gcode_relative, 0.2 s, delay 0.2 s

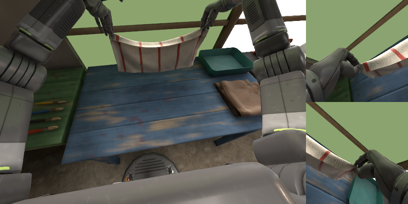R 697 -374 1091, 12 2 -99, 99 11 12, 0, tips 17 46 122, 20 60 126, 4 55 124, -12 51 121, -28 53 109. L 697 112 1090, 12 0 -99, -99 0 -12, 0, tips 16 -46 121, 17 -61 125, 4 -55 124, -12 -53 122, -28 -55 109. Base. Head -8 52. Camera 103 -12 1335, 55 -8 -83, -14 -99 1

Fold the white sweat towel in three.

T1 G91 G1 X3.0 Y-6.2 Z-5.5 A0.0 B-0.3 C-0.8 S0.0
T2 G91 G1 X2.2 Y-3.1 Z-4.8
